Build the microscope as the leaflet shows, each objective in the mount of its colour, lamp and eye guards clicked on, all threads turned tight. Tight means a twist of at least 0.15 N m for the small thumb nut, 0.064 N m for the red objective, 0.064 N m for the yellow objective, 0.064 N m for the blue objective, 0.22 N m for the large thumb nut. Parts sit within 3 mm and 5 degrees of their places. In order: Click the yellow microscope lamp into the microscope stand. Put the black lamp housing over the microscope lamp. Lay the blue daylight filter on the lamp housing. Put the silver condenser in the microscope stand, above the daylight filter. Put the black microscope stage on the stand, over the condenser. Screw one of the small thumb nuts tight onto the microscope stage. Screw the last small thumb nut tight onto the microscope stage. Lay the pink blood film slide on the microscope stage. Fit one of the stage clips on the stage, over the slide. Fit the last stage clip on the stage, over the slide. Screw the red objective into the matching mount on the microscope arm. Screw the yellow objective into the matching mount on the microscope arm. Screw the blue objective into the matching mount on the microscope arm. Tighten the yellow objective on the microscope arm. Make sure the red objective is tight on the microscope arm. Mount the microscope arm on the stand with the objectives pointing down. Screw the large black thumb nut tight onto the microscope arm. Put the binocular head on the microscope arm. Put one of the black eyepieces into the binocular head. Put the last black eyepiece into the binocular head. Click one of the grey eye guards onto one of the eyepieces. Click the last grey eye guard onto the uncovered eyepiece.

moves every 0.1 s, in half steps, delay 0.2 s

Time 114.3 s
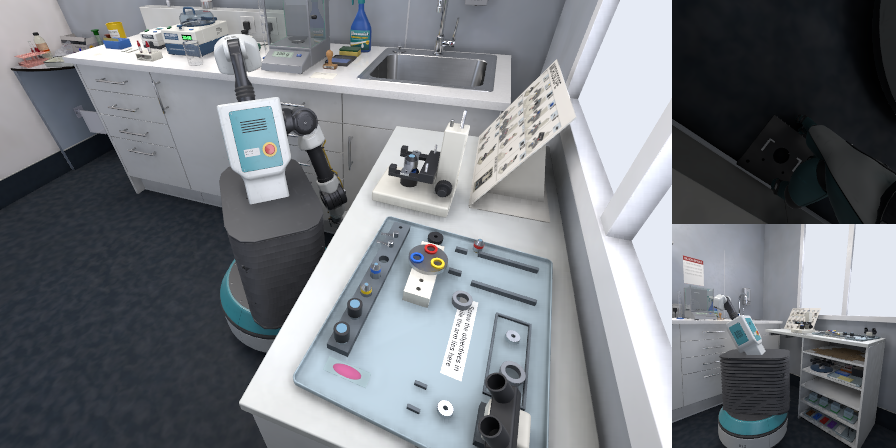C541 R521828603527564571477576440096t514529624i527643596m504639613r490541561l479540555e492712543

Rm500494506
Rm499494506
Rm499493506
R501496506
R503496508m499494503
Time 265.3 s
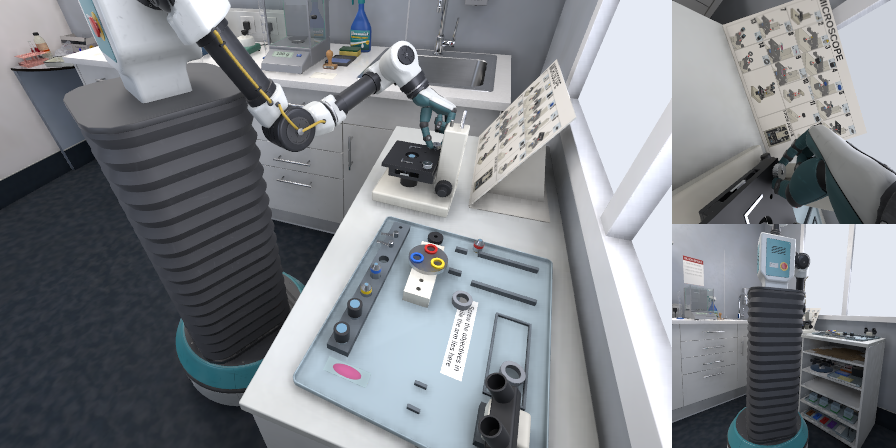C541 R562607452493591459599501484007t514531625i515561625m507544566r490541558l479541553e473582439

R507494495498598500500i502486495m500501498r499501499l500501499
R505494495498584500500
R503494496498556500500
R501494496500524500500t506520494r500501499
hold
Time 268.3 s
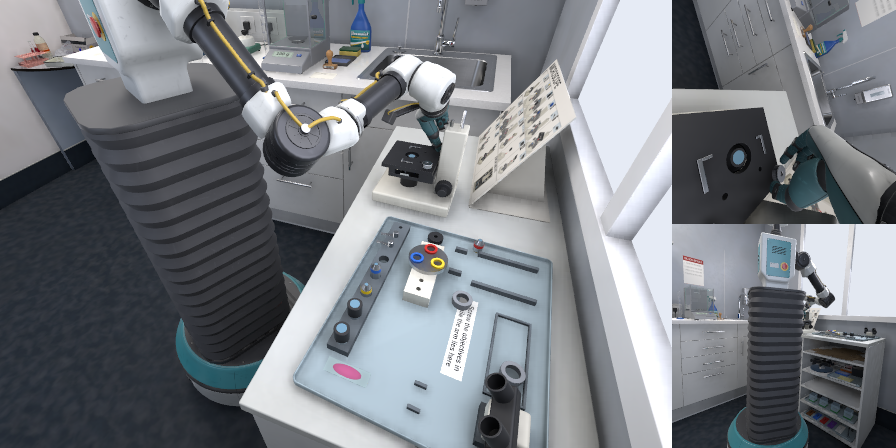C541 R560607452542591504490500600016t515525625i515568626m506543574r490540566l479539560e479567383

R503496496
Ri500494500
R500498502500506500500t500501499i500497499
R499498504500534500500t500506498i501491497m500500499r500500499l500500499
R499498506500564500500t500513496i502485495m500500497r500500497l500500497
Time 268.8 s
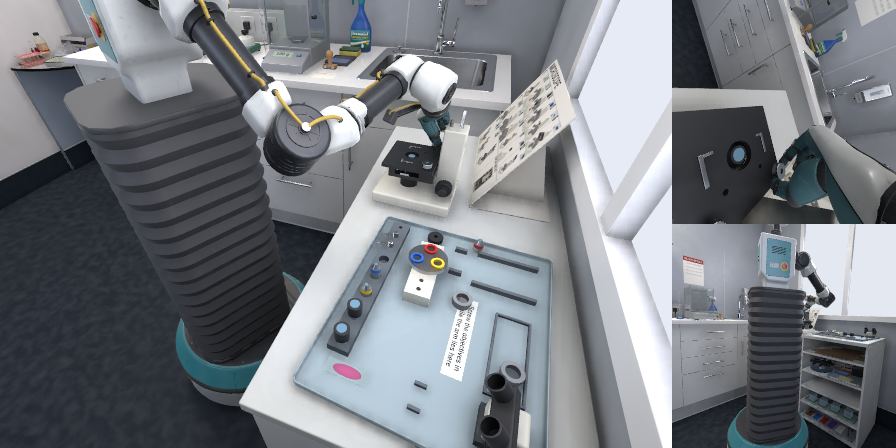C541 R561607452542591503492500600009t515529625i515564626m506543574r490540566l479539560e479567383

R499496508500582498500t501517495i503482494l501500497
R501496508498586498500t502516495m500500497r500500497
R503496506498588500500m500500497r500500497l501501497
R505496507498592500500t503517495m500500497
R505496505498600500500m500500497r500500497l500500498
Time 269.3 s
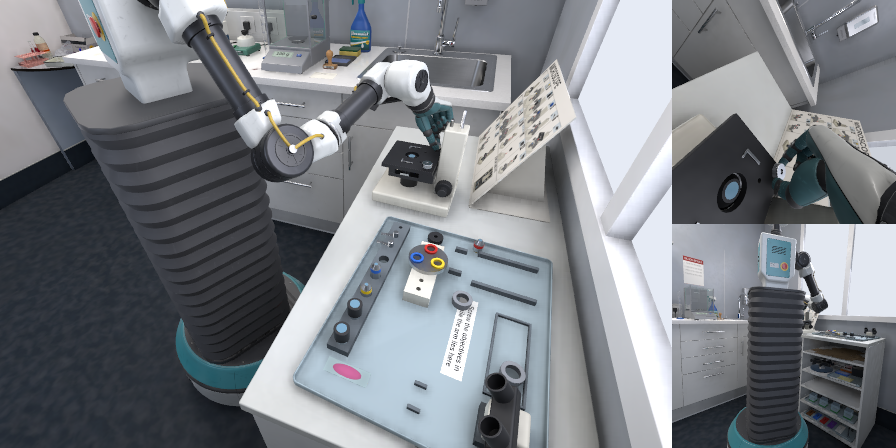C541 R561607452535591477555500584007t514530624i516561625m506543570r490540562l479539556e469582400

R507496505498606500500m500500497r500500497l500500498
R508496503498614500500
R510496501496618499500t503517495i502485495m500500497r500501497l500501498
R510496499496618499500
R508496499498616500500
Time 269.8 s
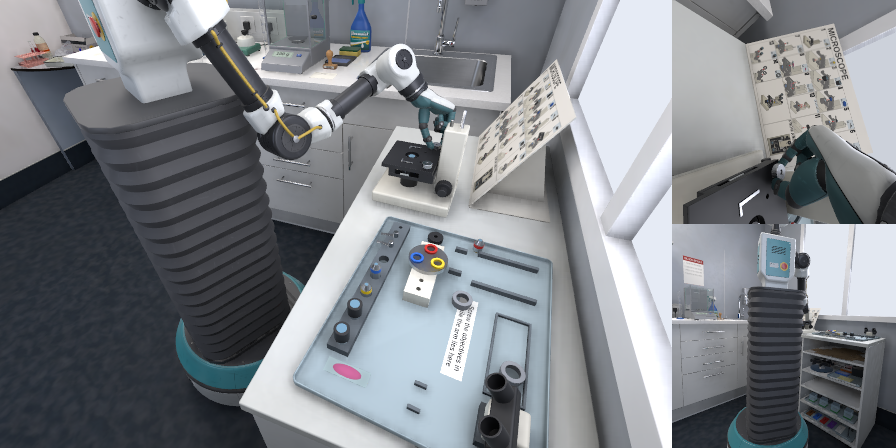C541 R562607452501591459600501504008t514530624i516560625m506544566r490540558l479540553e470584434

R506496497498608500500t504518494m500501498r499501499l500501499
R507496495498596500500
R505494495498584500500
R503494496500556500500t506518494i501487495r500502499
R500494498
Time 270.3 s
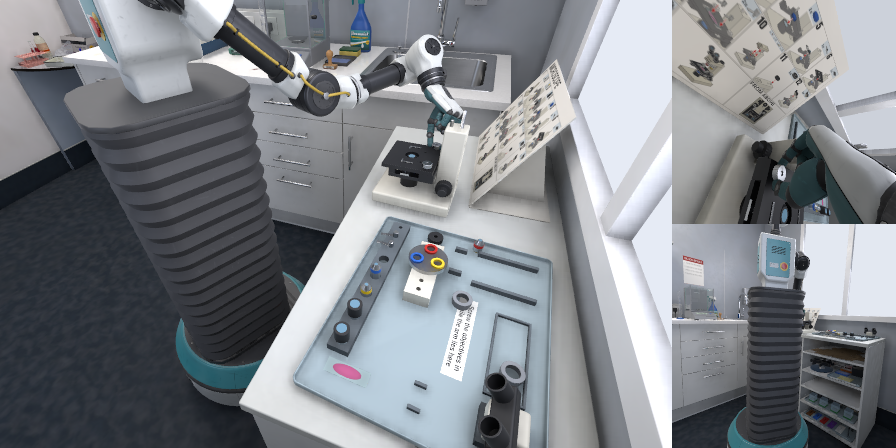C541 R562607451468591472566500425008t513529624i516560625m507545563r490541557l478541551e487566451

Rt507519494i502487495
hold
hold
R500496502t502510498i501493498
R499496504500492500500t499500500i500499500
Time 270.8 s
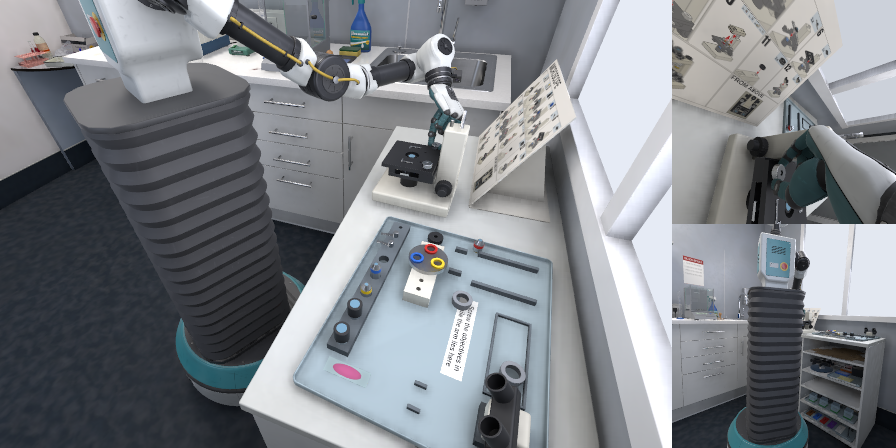C541 R562607451466591475558500418008t514529624i516560625m507545563r490543556l478541551e490563452

R499496506500464500500t500498500i500502500
R495496505502434502500t500496500i500503500
R491496505502416502500t501496500i500503500
R490496503500404500500t500497500
R490498503500394500500t501500500i500503500m500500502r500498502l500499502
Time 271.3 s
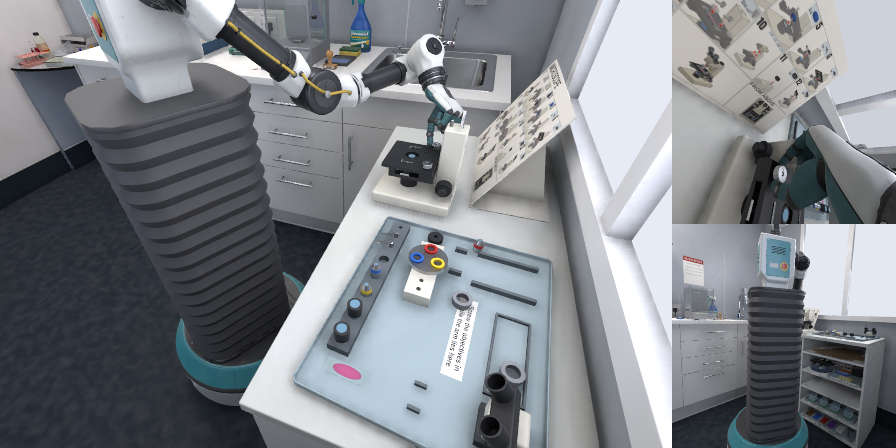C541 R562607452477591465584501446014t514525624i515564625m507545563r490543556l478541551e481573447

R488498500500386500500m500500504r500499504l500499503
R488496500500380498500i500502500m500497506r500497504l501497504
R488496498500384498500m500498505r500499505l501499505
R490496499502390500500i500501500m500500506r500500504
R492496497502398500500r500500504
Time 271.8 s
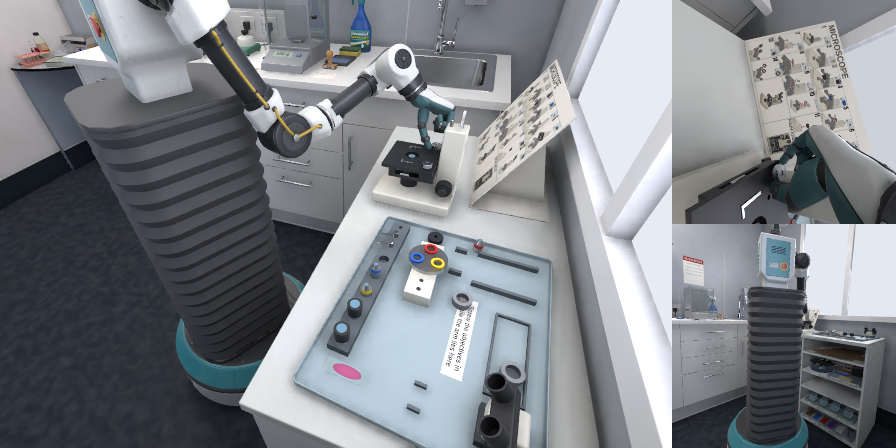C541 R561607452518590461591500541015t514525624i515567625m507542568r490540561l479539556e466587423

R492496497502402500500m500501504r500500502l500500502
R494496497502408502500r500500502
R495496495502412502500r500500502
R497498494502414502500l500500501
R499498494502418502500
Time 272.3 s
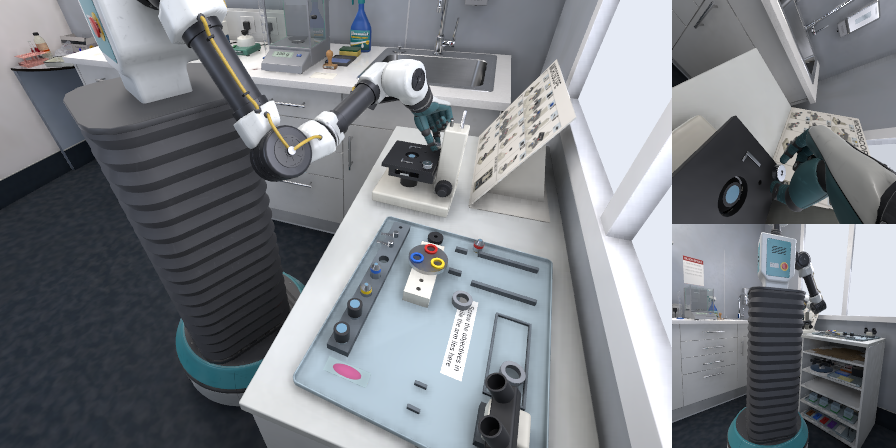C541 R561607452541590487530501595016t515525624i515568625m507543574r490541565l478539559e472577391

R501496496502446502500
hold
hold
R498496500500500500500
hold
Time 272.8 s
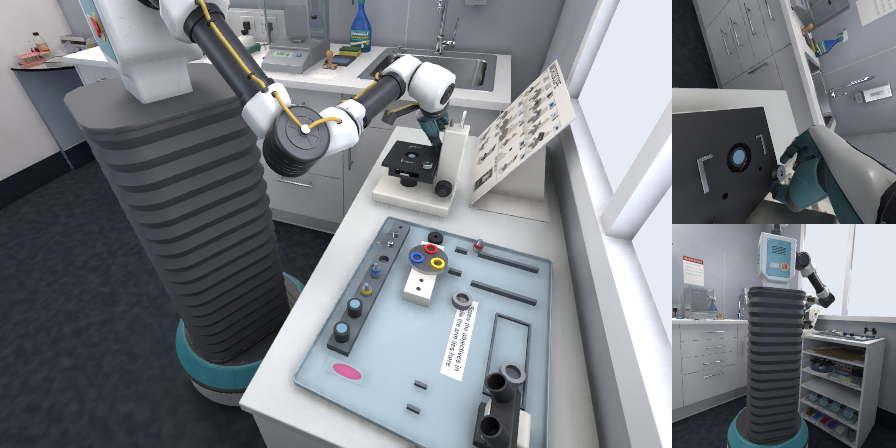C541 R561607452542590504491500600016t515525624i515568625m507543574r490540566l478539560e479568383

hold
Rt501505500i500495500
R500496500
R500496500i500495500
R500496500500506500500t500499500i500495500
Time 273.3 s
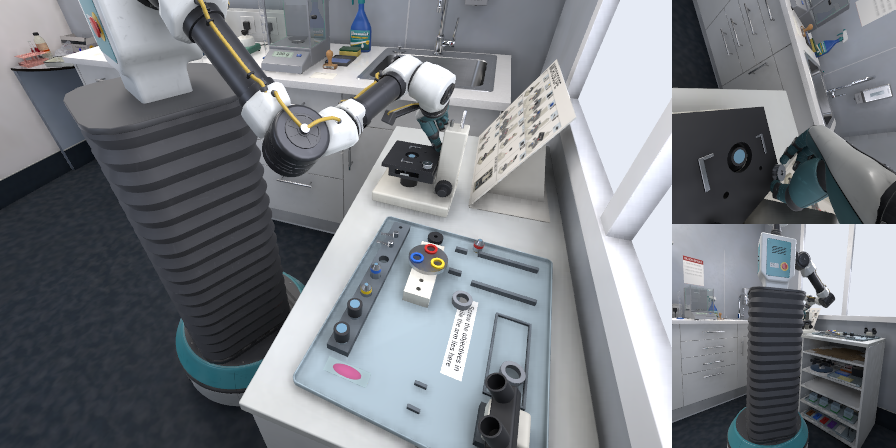C541 R561607452543590504491500600011t515528624i516565626m507543574r490540566l478539560e479567383

R499498504500534500500t500503499i500496499
R499498508500564500500t500509498i501490497m500500499r500500498l501500498
R499498508500580500500t501515496i502485495m500500497r500500497
R501496508500586500500t502517495i503484494l501501497
R503496506500588500500m500500497r500500497
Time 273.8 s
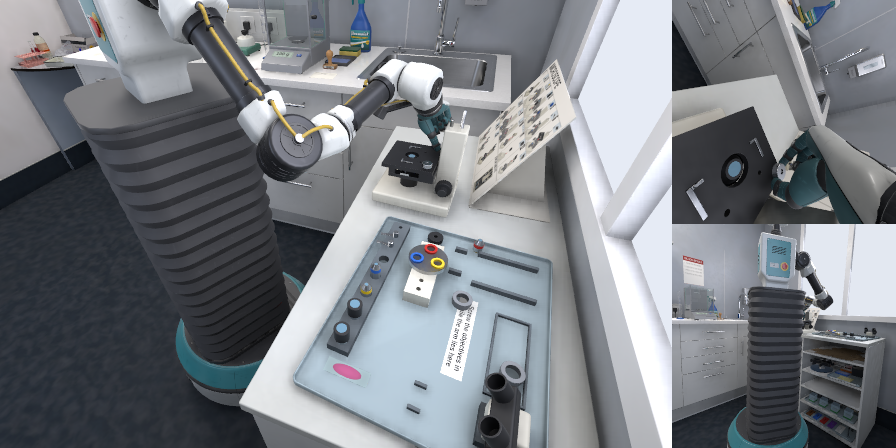C541 R561607452540591489527500596008t514530624i515562625m507543573r490540564l479539558e473576389

R505496507498592500500t503517495i503484495m500500497r500500497l501500498
R505496505498600500500m500500497r500500497l500500498
R505496505498606500500m500500497r500500497l500500498
R508498503498616500500
R510498503496620499500m500500497r500501497l500501498
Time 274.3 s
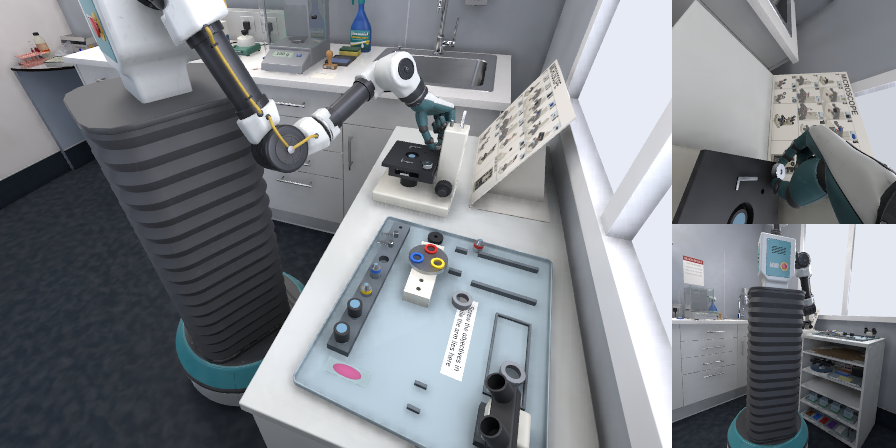C541 R561607452518591463589500545007t515530624i517561625m507544568r490540560l479540555e466587420

R508496501496620499500
R508496499498616500500t504518494i501486495m500500497r500501498l500501498
R506496497498606500500
R505496497498598502500m500501498r499501498l500501498
R503496494500586502500
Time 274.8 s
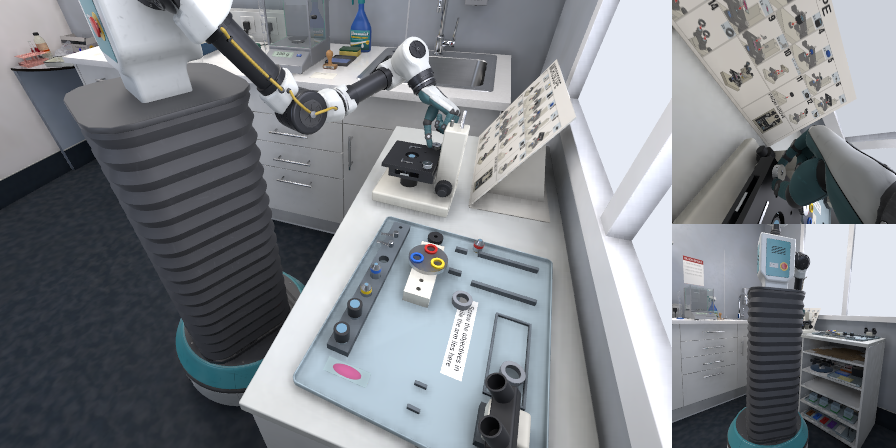C541 R562607452478591464586500448008t514529624i516560625m507544564r490541557l478541552e480574446

R503494496500554500500
R500494498
R498494500500504500500t506519494i502487495r500501500
hold
hold
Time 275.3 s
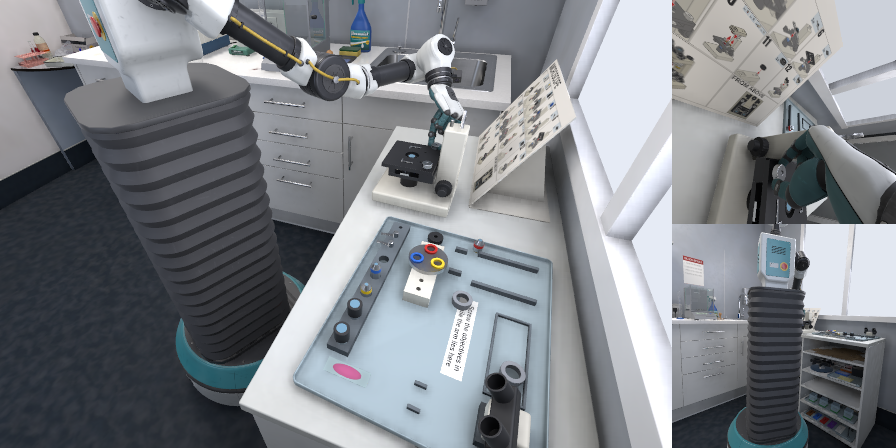C541 R562607451466591475558500418008t514530624i516560625m507545563r490542556l478542551e490563453

R500496502t502510498i501493498
R500496502502492500500t499500500i500499500r500499500
R497496504502464500500t500497500i500502500
R495496505500434500500t500496500i500503500
R493498505500416502500t501496500i500504500
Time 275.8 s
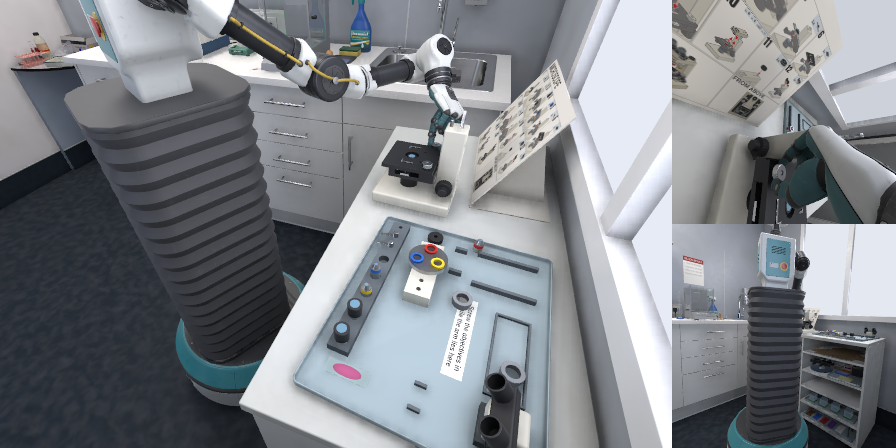C541 R562607452468591473565500424011t514528625i515562625m507545563r490542556l478542551e487566451

R489496505500402502500t500497500
R488498502500392500500t501499500i500503500m500499504r500499502l500499501
R488498500500384498500m500499506r500499506l501498505
R490496499500382500500t501501500m500500506r500499505l500498504
R490496499500384500500t500501500m499500506l500500504
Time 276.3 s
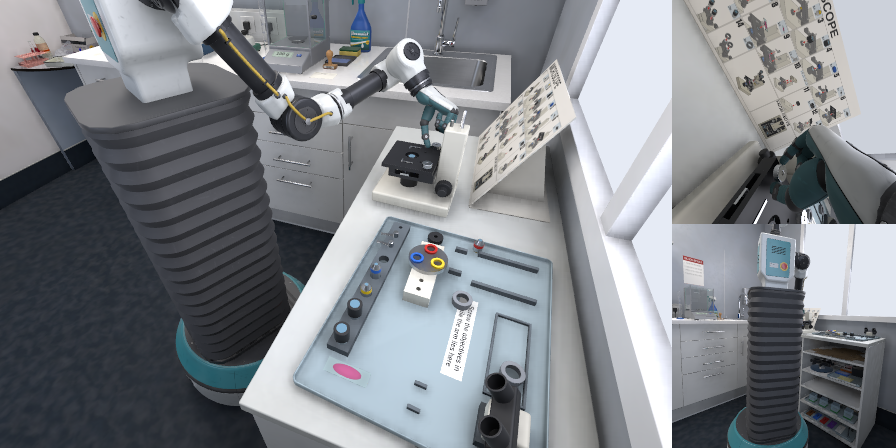C541 R562608452500590457600500501016t515524624i515567625m507544566r490541558l478541552e470584435

R490496499502388500500i500501500m499500505r500500502l500499504
R490496499502394500500m500499503r500500502l501499504
R492496497502404500500m500500502r500500502
R493498495502410502500m500500502r500500502
R495498495502412502500r500500502l500500501
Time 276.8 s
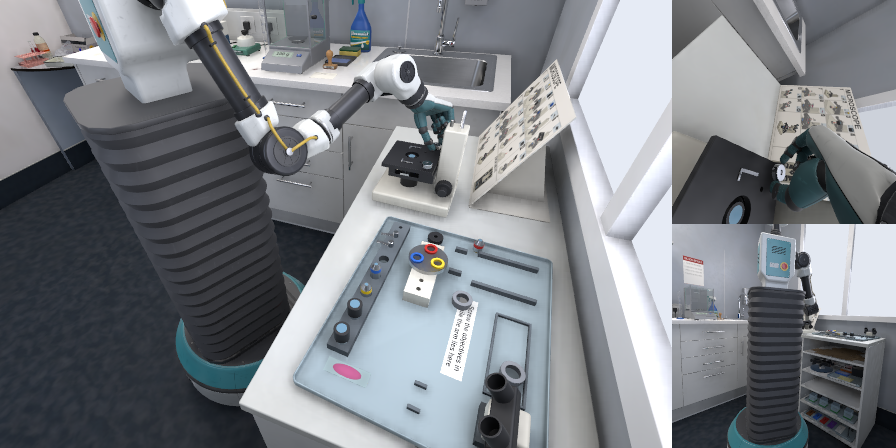C541 R561607452535590475558500582016t515525624i515569625m506543573r490540563l479539559e467584403

R497496495502414502500r500500502
R499496494502418502500r500500502
R501496496502446502500
R500496498502476502500
hold
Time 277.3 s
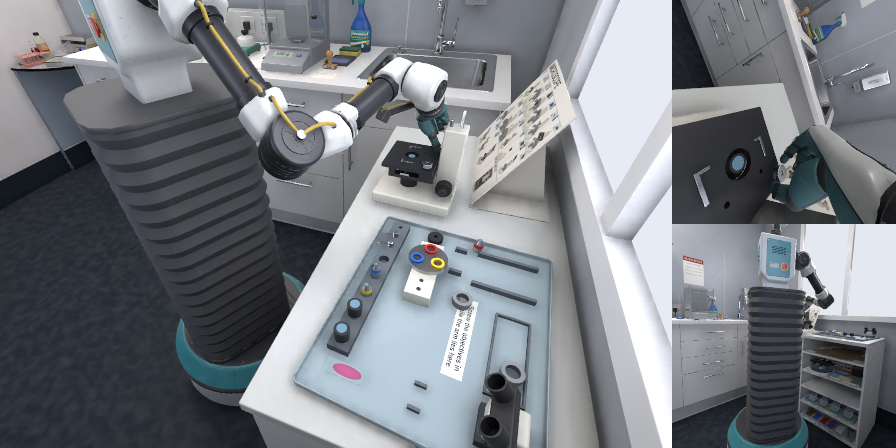C541 R560607452543590503493501600016t515525624i515569625m506543574r490540566l478539560e478568383

hold
hold
R500496500t500505500i499495500
R502496500500502500500
Rt500505500i500495500
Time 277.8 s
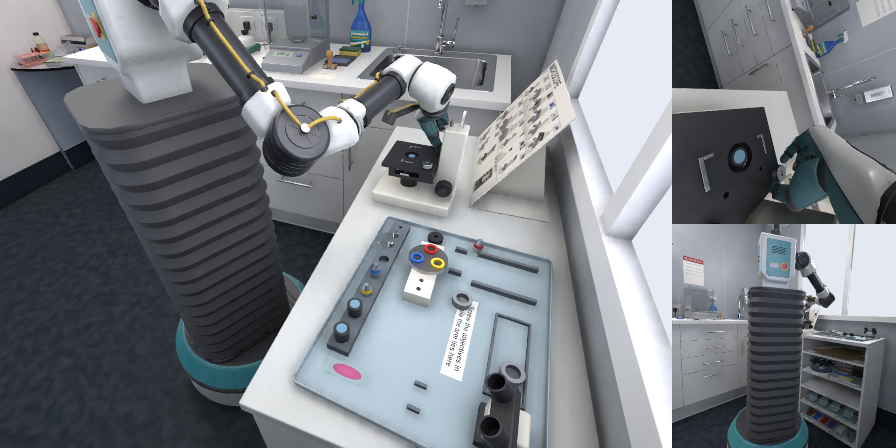C541 R560607452542591504490500600015t515526624i515568625m506543574r490540566l478539560e479567383

R500498502500506500500t500499500i501494500
R499498504500534500500i501494500
R499498506500564500500t500505499i500496499
R499498508500582500500t501511497i501491496m500500498r500500498l501501498
R501496508500586500500t501517495i502486494m500500497r500500497
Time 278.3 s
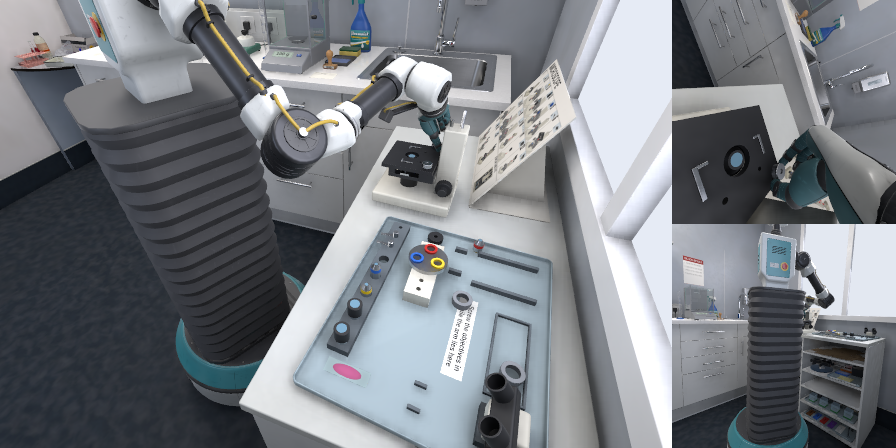C541 R561607452542591495513500599010t515528625i515562626m506543574r490540566l478539560e475572386

R503496506500588498500t503517495i503484494l501500497
R505496507498592498500m500500497r500500497l501500497
R505494507498598500500m500500497r500500497
R507496507498606500500m500500497r500500497l500500498
R507496505498614500500m500500497r500500497l500500498
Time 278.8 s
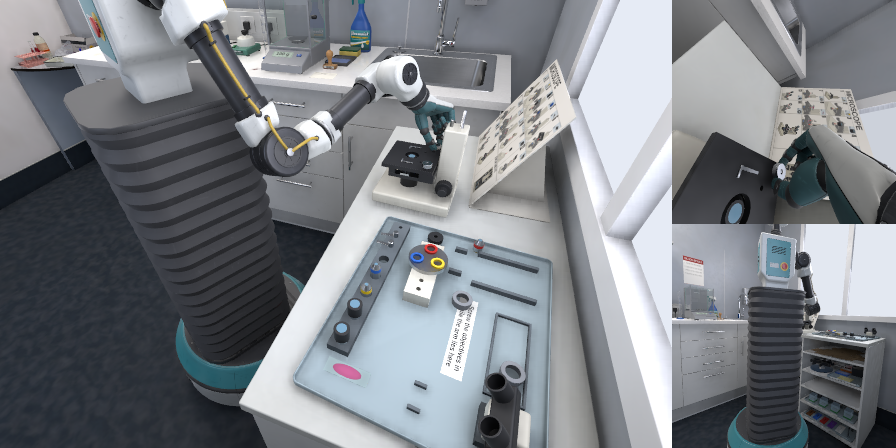C541 R561608452525591467580500561007t515530624i516561625m506543570r490540562l479540556e466586414

R508496503498620500500
R510496501498620500500t503518494i502486495m500500497r500501497l500501498
R508496499498616500500
R508496497498608500500m500500497l500501498
R506496497498596502500t505518495i501487496r499501498
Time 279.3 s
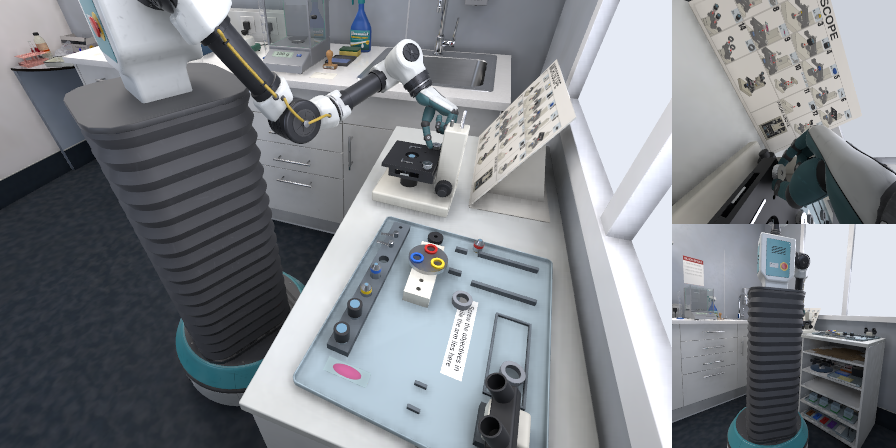C541 R562608452485591462593500464008t513529624i516560625m506544566r490541558l479540553e476578443

R505494497498584502500
R503494496500556500500m500501498r500501499l500501499
R500494498500524500500
hold
hold
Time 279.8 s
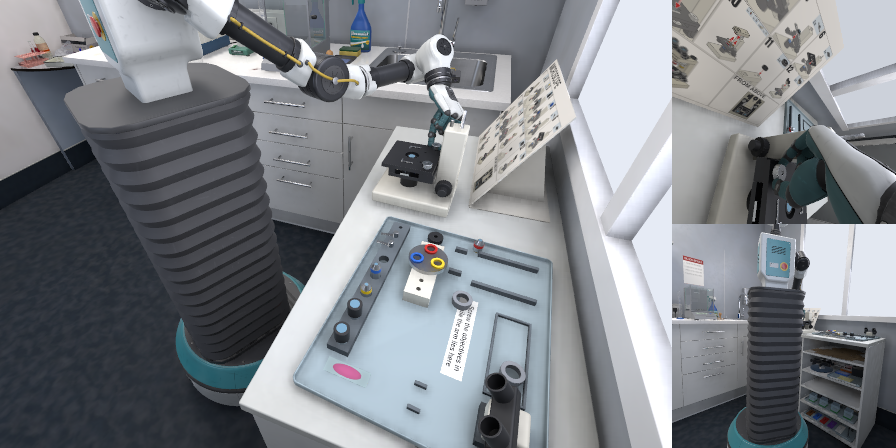C541 R562608452466591475558500418008t513530624i516561625m507544563r490542556l478542551e490563453

hold
R500494502502498500500t503509498i501493498
R500496502502492500500t499500500i500499500
R497496504502464500500t500498500i500502500
R495496505500434502500t500496500i500504500
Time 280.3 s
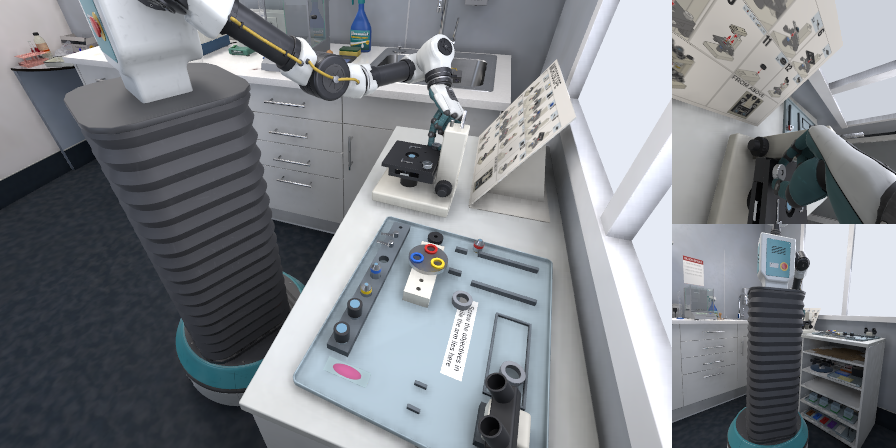C541 R562608452466591475559500419009t513529625i515562625m507545563r490542556l478542551e489563452

R493496505500416502500t501496500i500504500
R492496503500404500500
R490498503500394500500t501499500i500502500m500499504r500500503l500499503
R488498500500386500500i500502500m500498507r500499504
R488496498500380500500m500499509r500498507l501498506
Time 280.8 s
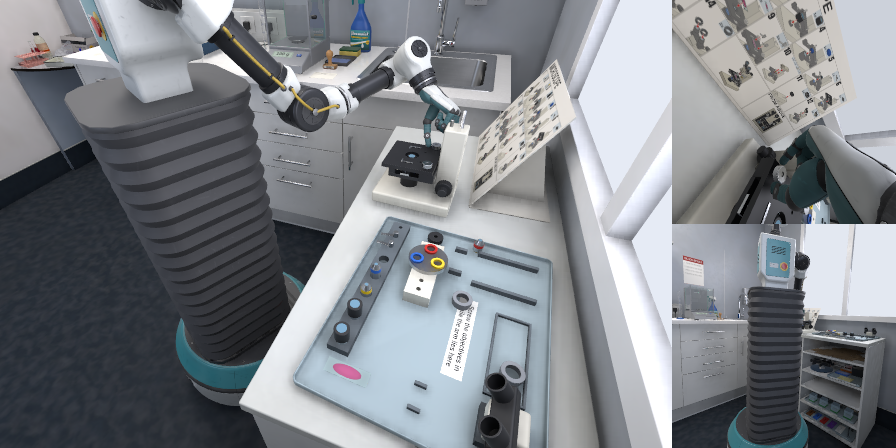C541 R562608452491591458598501480016t514525625i515566626m507544563r490542557l478541551e474581440

R488496498502382498500t501501500
R490496499502386498500m500501504r500499504l500500503
R490496499502394500500l500500502
R492496497502404502500m500500502r500500502l500500502
R494498497502410502500
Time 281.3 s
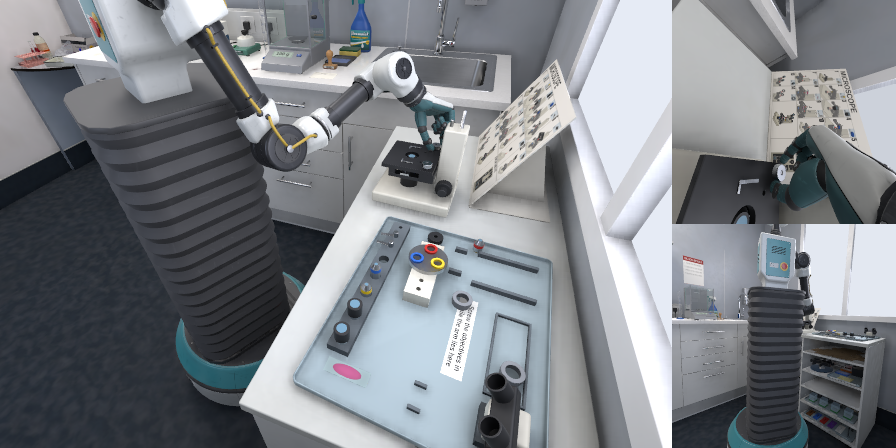C541 R561607452531590470570500572015t515526625i515568626m507543573r490540564l478540557e466586409

R495498495502412502500
R497496494502414502500
R499496494502418502500
R501496496502446502500
R500496498502476502500
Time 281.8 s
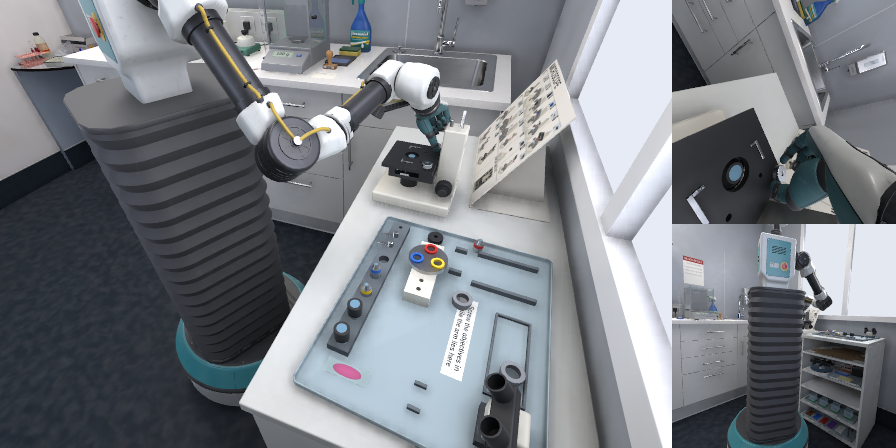C541 R560608452543590499501501600015t515526625i515568626m507543574r490540565l479540559e477570384

hold
R498496500500500500500
hold
hold
R500498500t500506500i500495500
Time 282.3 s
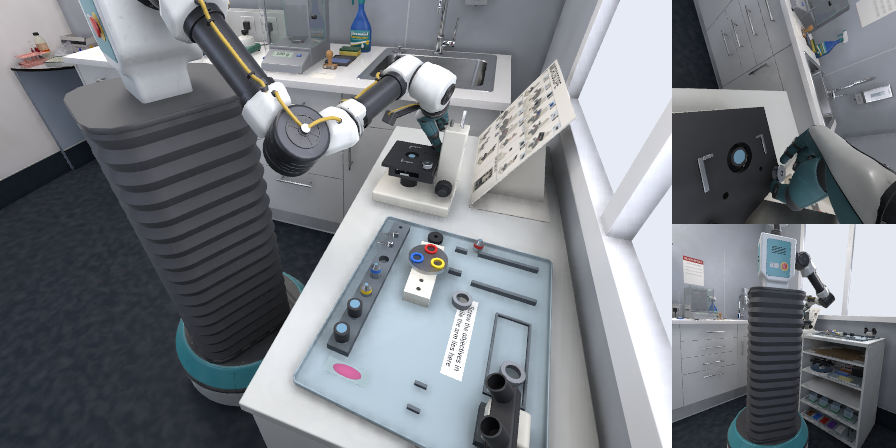C541 R560607452542590504490500600015t515526625i515568626m507543574r490540565l479540559e479568383

R500496498500502500500
R500496500i500494500
R500496502500506500500t500499500i500494500
R499498506500532500500t500505499i500494499
R499498506500564500500t501512496i502489496m500500498r500501498l500500498
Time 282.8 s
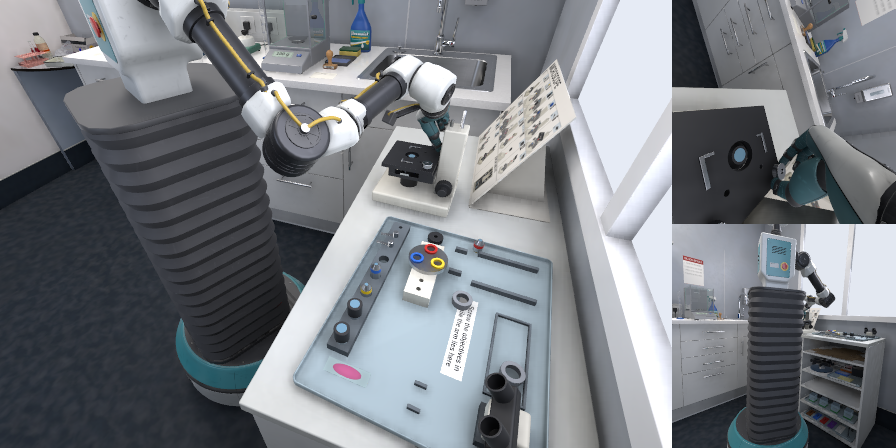C541 R561607452542591503492500600009t515529625i515563626m507543574r490540565l479540559e479568383

R499498508500582500500t502519494i503484494m500500497r500500497
R501496508500586500500i503484494m500500497l501500497
R503496508498588500500t503518494m500500497r500500497
R505496507498592500500i502484494m500500497r500500497l501501498
R505496507498600500500m500500497l500500498
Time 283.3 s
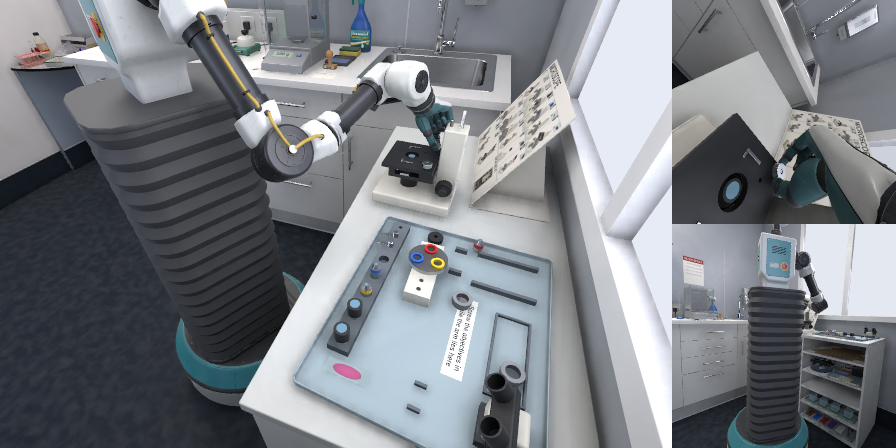C541 R561608452535591477555500584007t514531624i516562625m507543571r491540562l479540556e469582400

R507496507498606500500m500500497r500500497l500500498
R509496505498614500500
R510496503498620500500m500500497r500501497l500501498
R510496501496618499500
R508496499496616499500i502486495m500500497r499501498l500501498
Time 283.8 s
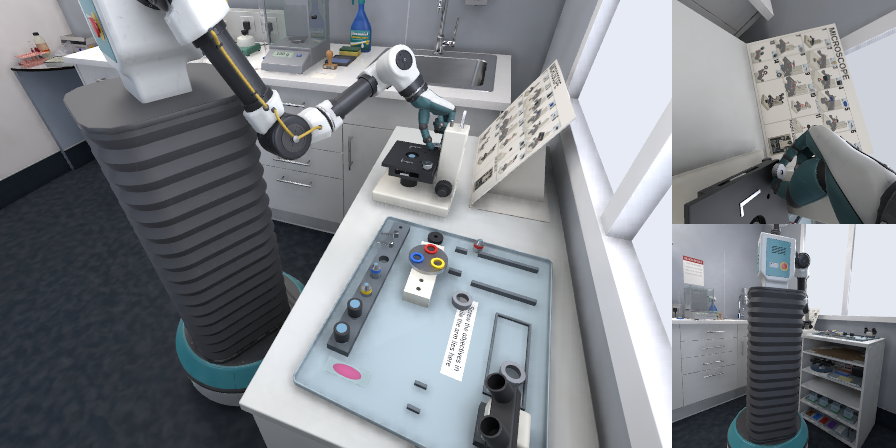C541 R562608452501591459600501505007t514530624i516560625m507543566r491540558l479540553e470584433

R506496497498608500500
R506494497498598500500
R505494495498586500500t506519495i502487496m500501499r500502499l500501499
R501494496500556500500t508520494
hold
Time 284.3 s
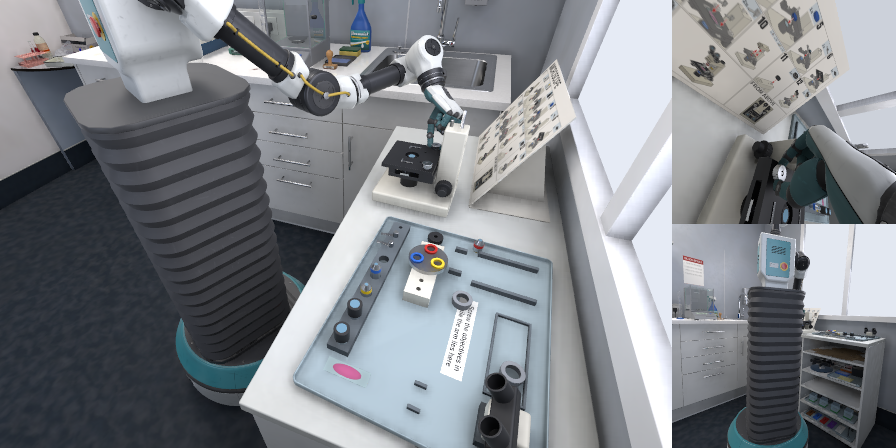C541 R562608452469591472566500425008t511529624i516560624m507544563r490541556l478541551e487566451

hold
R498494500
Rt510520494m500501500
R498494500500500502500t505510498i501493498
R498492502t499500500i500499500m500499500
R497492504500480500500t500498500i500502500m500499500
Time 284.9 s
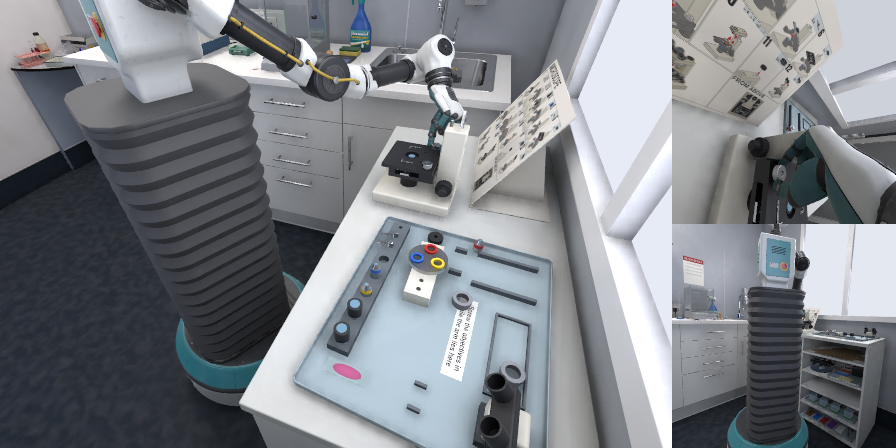C541 R562608452466591476558500419008t511529624i516560625m507545563r490543556l478542551e490563452

R495494505502450500500t500496500i500504500
R491496505500426500500t501496500i499506500m500500502r500499502l500499501
R489496505500408500500t502497499m500499505r500497503l501497503
R489498505500394500500t503500499m499499509r500498506l500499504
R488498502500388500500t503501500m499500508r500499504l500499503
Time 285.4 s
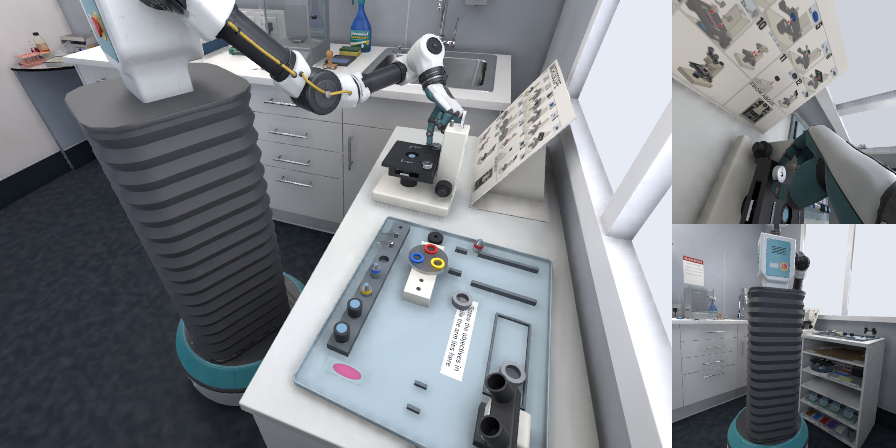C541 R562607452477591465584500446016t511525625i515566625m507544564r490542557l478541551e479576446

R490496501500390500500i500501500l500499506
R492496501500420498500m500500502r500500502
R496496501500462498500m500500502
Rr500500502
Rr500500502
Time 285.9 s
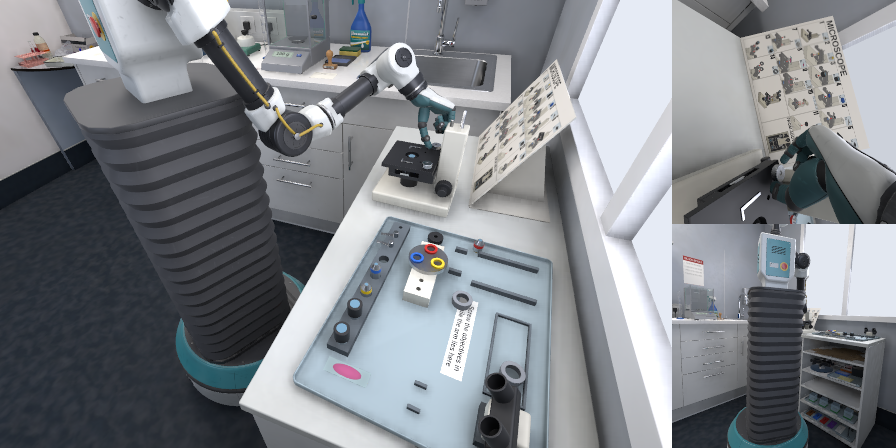C541 R561607452511591459597500526016t514525625i515569625m506543573r490540562l478539559e467586428

Rr500500502
R498496500t500506500i500495500r500500502l501500500
R496496497500502500500
R497496495t500503500i500495500
Rt500499499i500495500
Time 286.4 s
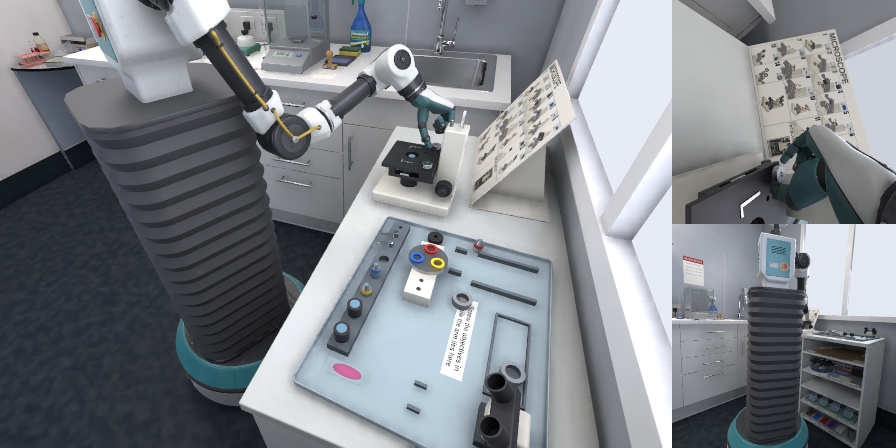C541 R562607453511591459596500527013t515527625i515567625m506543574r490540565l479539559e467586428

R500498500500506500500i501495500
R500498502500520500500i501495500
R500496502500532500500t501508499i501494498
R500496502500538500500t501517496i502486495m500500497r500500498l500500498
R500496502500538500500t502524493i503479491r500500497
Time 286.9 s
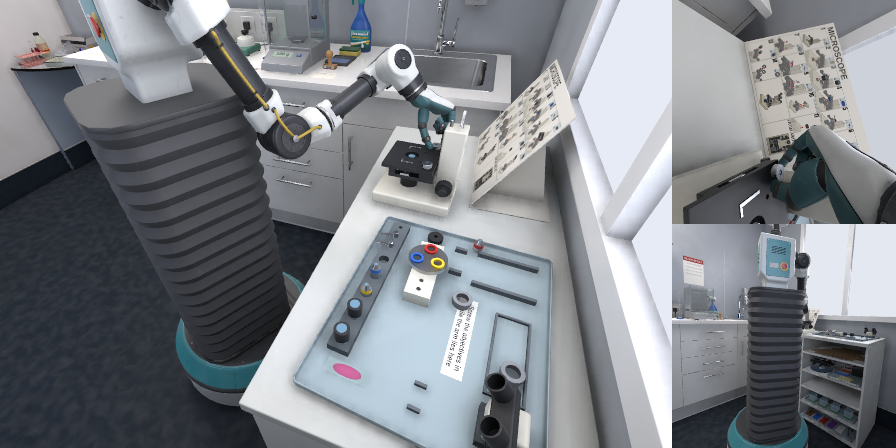C541 R562607452508591458598500518011t515527624i516561626m506543574r490540566l479539559e468585431

R500496500500540500500m500500497l501500497
R500496500500540500500t504523492i504479491m500500497r500500497
R500496500500540500500t505523492m500500497r500500497l501501497
R500494498498538500500t506523492m500500497
R498494498498538500500i503480492m500500497r500500497l500500498
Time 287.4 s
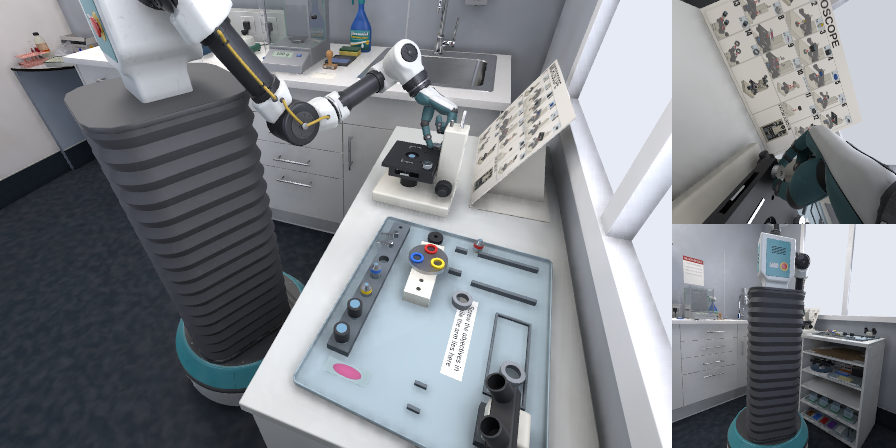C541 R562607452493591459599500483007t512529624i516559625m506544570r490540562l479539556e473581440

R498494500500534500500t507524492m500500497l500500498
R498496500500520500500m500500497r500501497l500500498
hold
Rt508524492m500501498l500501499
hold
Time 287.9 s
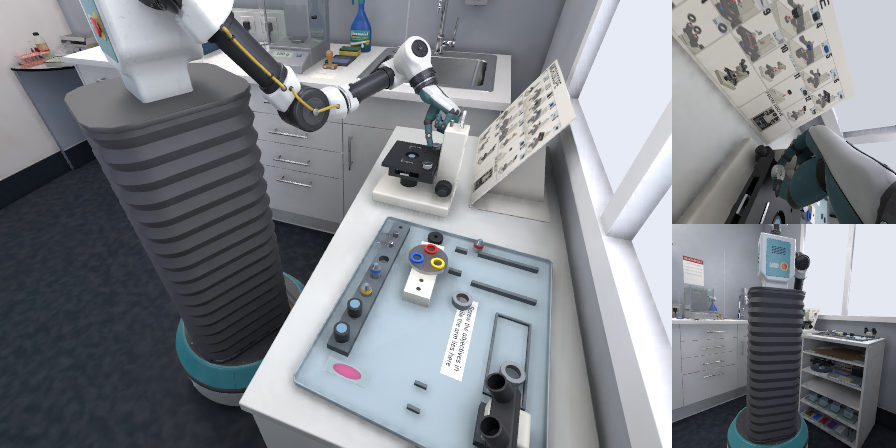C541 R562607452483591461591500459007t512529624i518559625m506544565r491541558l479540553e478577444

Rt509524492m500501498r499501499l500501499
hold
hold
R496496501r500502499l500501499
hold
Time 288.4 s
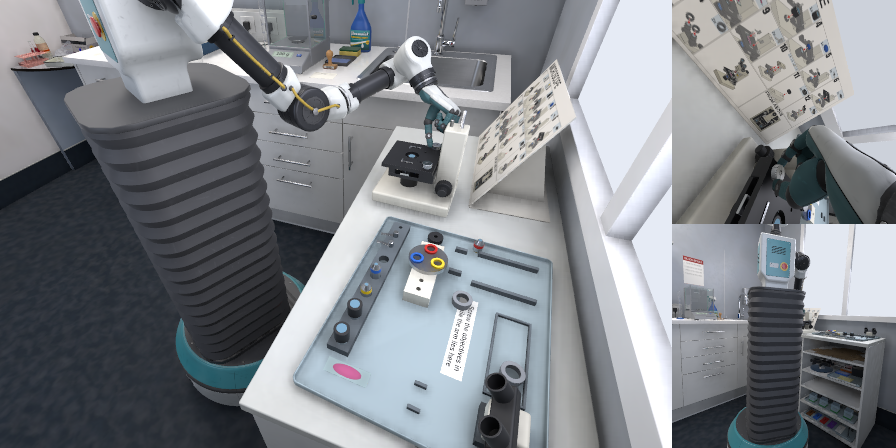C541 R562607452483591461591500459008t513529624i518559625m506545563r490542556l478541551e478577444

hold
Rt506515496i501488496
R495496503500492500500t501502499i500498499r500499500
R495496505500460500500t500498500i500502500
R491498505502428500500t500496500i500503500
R490496503500408500500t501495500i500505500m500500502r500499502l500499501
R490496499500408500500t502497500i499506500m500499506r500499504l500500503
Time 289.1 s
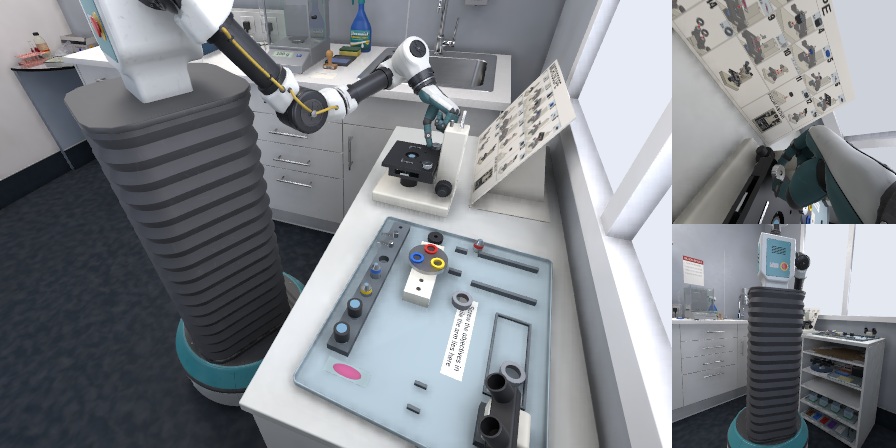C541 R562607452490591459597500476011t512528624i518562625m506545563r490542556l478542551e473581440

R492496499500440500500t502499500i498505500m500498507l501497504
R496496499500476500500i498502500m500499507r500499506l501498505
Rt501501500m500500506r500499505l500499502
Rm500501503r500499504l500500502
Rm500500502l500500502
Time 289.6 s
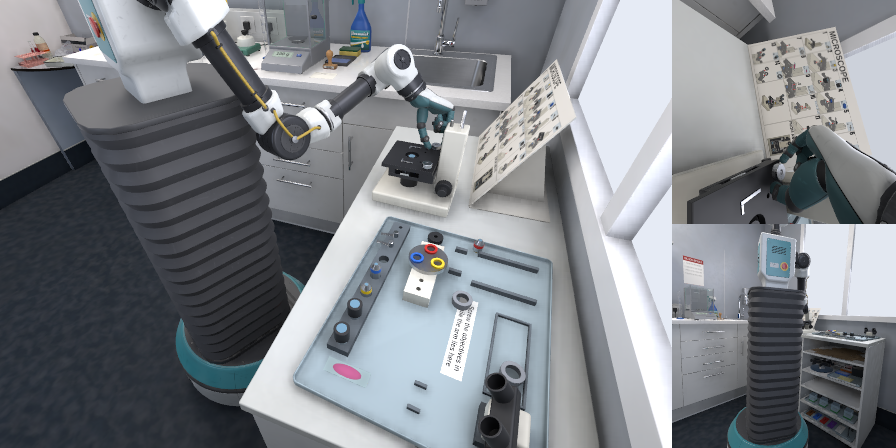C541 R561607452511591459596501527016t514524624i516568625m506543571r490541562l479539556e467586428

Rm500500501r500500502
hold
R498496498l500500502
hold
Rl501500501
